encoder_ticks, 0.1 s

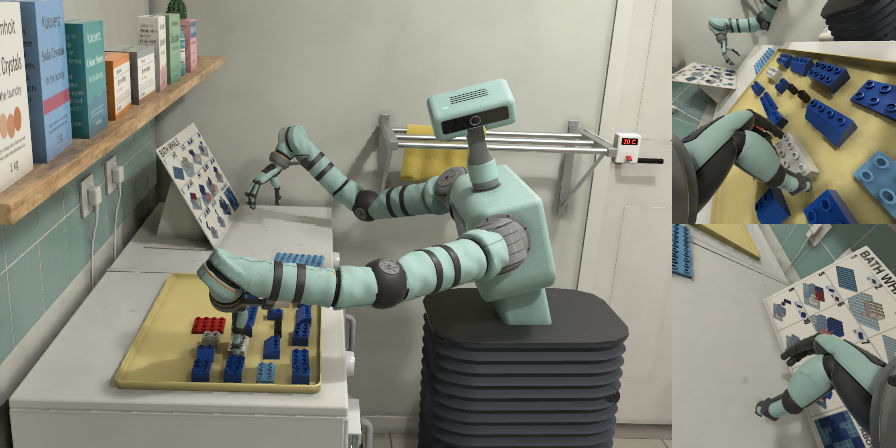R joints 65 48 17 72 99 -129 16, 640 -413 926, -1 0 -100, 86 51 -1, 64, tips 13 1 104, 18 78 105, 3 78 105. L joints 85 58 -39 37 151 -129 -45, 633 376 876, 0 0 -100, 3 100 0, 40, tips 13 -2 105, 13 -72 106, 6 -37 60. Torso joints 126. Base. Camera 497 1695 1527, -3 -95 -30, -100 2 4
2789,2594,2240,2872,3170,582,2231,64,13,1,104,18,78,105,3,78,105,3014,2712,1608,2464,3768,581,1539,40,13,-2,105,13,-72,106,6,-37,60,126,0,0,2048

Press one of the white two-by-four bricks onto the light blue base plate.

2789,2594,2240,2871,3170,582,2231,64,12,0,104,18,77,106,3,77,105,3014,2711,1608,2464,3768,581,1538,25,14,-23,104,14,-53,104,6,-37,58,126,0,0,2048
